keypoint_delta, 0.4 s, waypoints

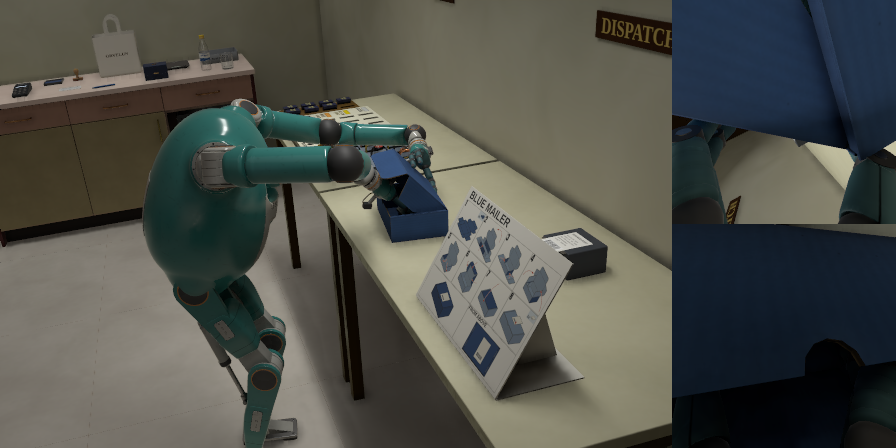R 150 826 1907, 66 69 29, -29 -11 95, 126, tips 0 -77 145, 12 73 146, -12 72 147. L 209 766 1981, 2 27 -96, 42 87 26, 111, tips 0 65 146, 12 -63 147, -12 -63 147. Base. Camera 879, -4 41 91, 100 9 0

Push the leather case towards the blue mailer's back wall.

R499506501492504519500496494t500514504i500499500m500500500 L501500500497496499501503501t500499500i500500500m500500500 B500500500
